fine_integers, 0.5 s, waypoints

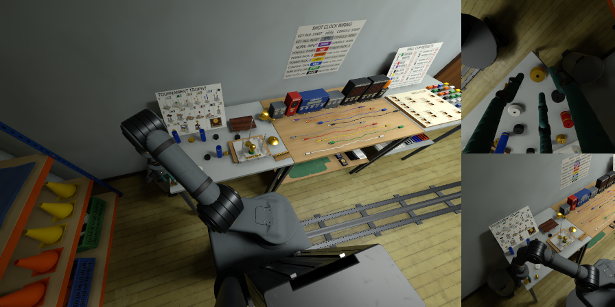R 452 357 818, 1 1 -100, 4 100 1, 65. Base. Head -17 56. Camera 8 148 1613, 53 -16 -83, -29 -96 0
45214,35668,81847,659,31356,89,6509,0,0,0,-2960,9807

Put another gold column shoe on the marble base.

45301,35519,78012,673,31355,104,6505,2,1,-2,-2966,9807
